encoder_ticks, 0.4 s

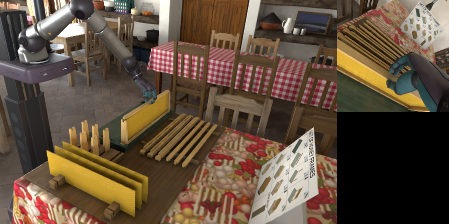R joints -8 61 37 97 70 -44 -65, 552 279 941, 2 -1 -100, 100 2 2, 14, tips 15 34 124, 23 63 125, 6 63 124, -10 43 56, -22 42 51. Torso joints 823. Base. Camera 1234 -802 1526, -41 79 -45, 88 48 5
1958,2740,2467,3150,2840,1543,1313,14,15,34,124,23,63,125,6,63,124,-10,43,56,-22,42,51,823,0,0,2048

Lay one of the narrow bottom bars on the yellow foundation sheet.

1951,2742,2464,3147,2836,1535,1317,1,16,48,119,23,56,123,6,57,121,-10,43,56,-21,42,51,823,0,0,2048
